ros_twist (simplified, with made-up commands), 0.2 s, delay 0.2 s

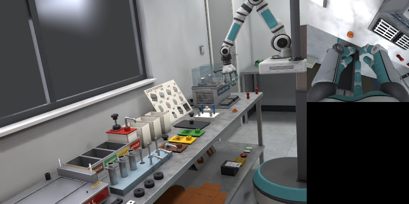R 399 110 207, -8 -5 -100, -45 -89 8, 32, tips 0 -24 146, 23 -8 146, 14 20 146, -14 19 146, -22 -8 146. Base. Camera -328 2183 616, 56 -80 -21, -83 -54 -14

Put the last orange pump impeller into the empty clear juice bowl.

twist: {linear: {x: -0.043, y: 0.062, z: -0.184}, angular: {x: 0.00, y: 0.01, z: 0.00}}
gripper: {position: 0.032}
thumb: {thumb_x: 0.000, thumb_y: 0.000, thumb_z: 0.000}
index: {index_x: 0.000, index_y: 0.000, index_z: 0.000}
middle: {middle_x: 0.000, middle_y: 0.000, middle_z: 0.000}
ring: {ring_x: 0.000, ring_y: 0.000, ring_z: 0.000}
little: {little_x: 0.000, little_y: 0.000, little_z: 0.000}
cmd_vel: {linear: {x: 0.000, y: 0.000}, angular: {z: 0.00}}
